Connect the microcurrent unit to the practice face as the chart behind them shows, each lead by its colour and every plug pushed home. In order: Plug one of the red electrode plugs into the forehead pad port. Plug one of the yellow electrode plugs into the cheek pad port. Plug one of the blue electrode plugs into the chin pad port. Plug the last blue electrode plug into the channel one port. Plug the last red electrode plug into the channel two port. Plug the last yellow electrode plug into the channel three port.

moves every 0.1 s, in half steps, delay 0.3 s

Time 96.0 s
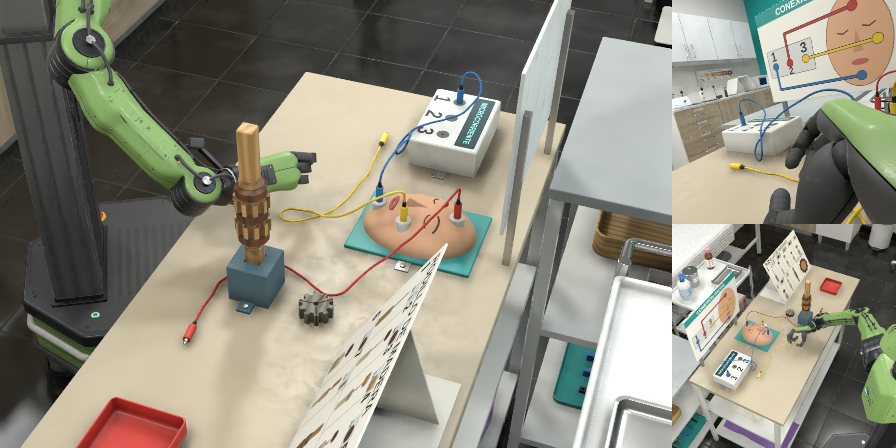C540 R478771617528557577593464493012t518528607i517566608m506544574r490540566e398711614

R423494432485494512500
R427494428481498512500
R431494424476500514500
R434494421472502517500
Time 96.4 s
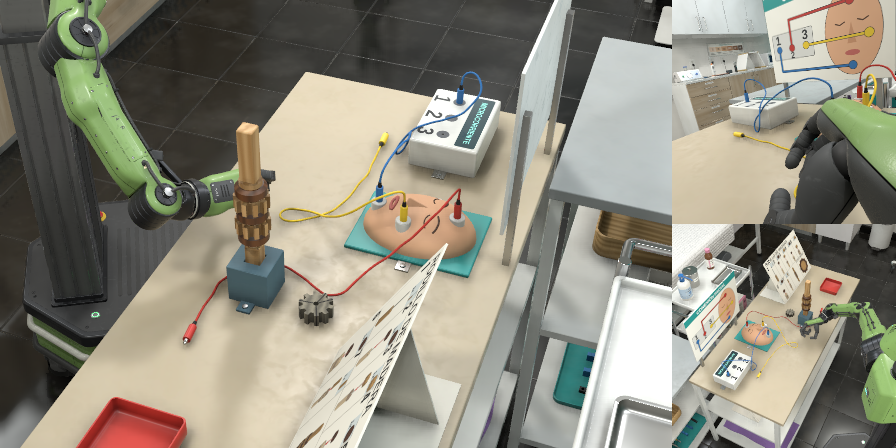C540 R462771604519565573596470502012t518528607i517566608m506544574r490540566e397706612

R440492419468502519500
R449492414464504518500
R457494411462508518500
R465498408458510520500
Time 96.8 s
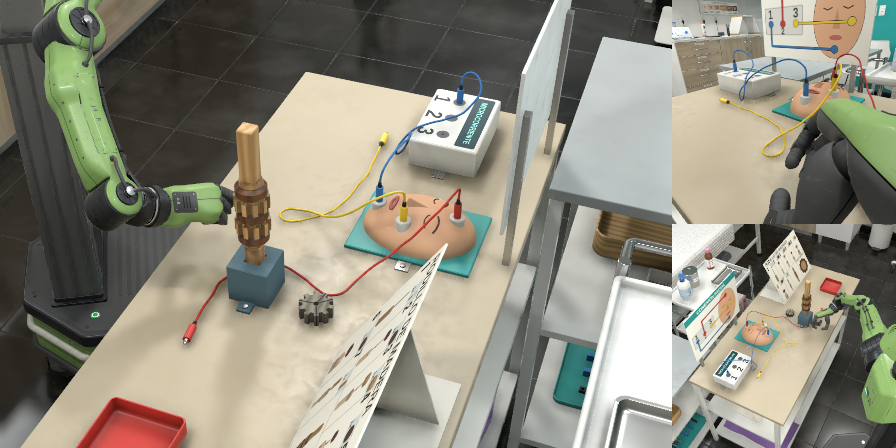C540 R446770584510582557598484506012t518528607i517566608m506544574r490540566e397699609

R476500405454510519500
R486504404450510521500
R498510405448512521500
R509514414448512519500
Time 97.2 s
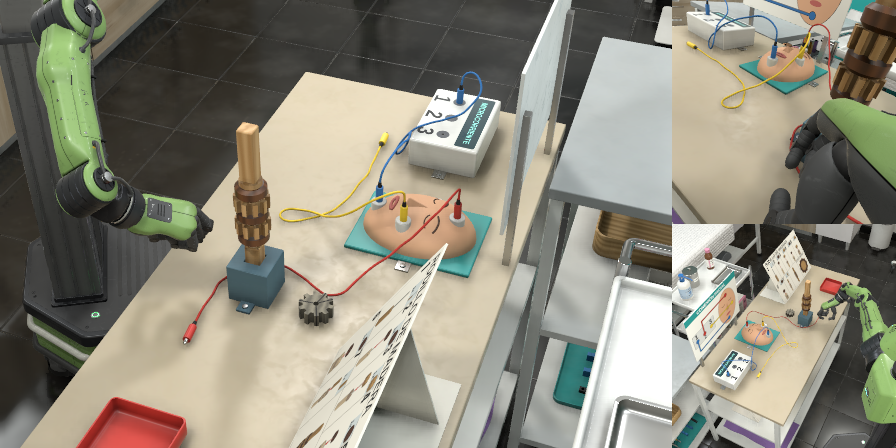C540 R438770563501596529600499502012t518528607i517566608m506544574r490540566e398694608

R516516425450510515500
R522518440454510513500
R523518452459510512500
R521514468465508508500
